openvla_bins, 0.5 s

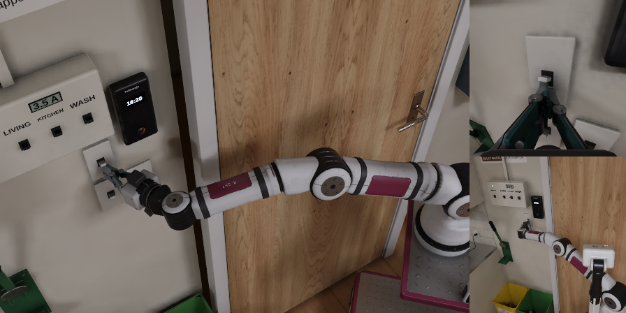R -313 37 1516, -76 -35 55, 63 -61 48, 0. Camera 2448, -3 -64 -77

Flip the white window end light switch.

130 169 178 166 91 157 0
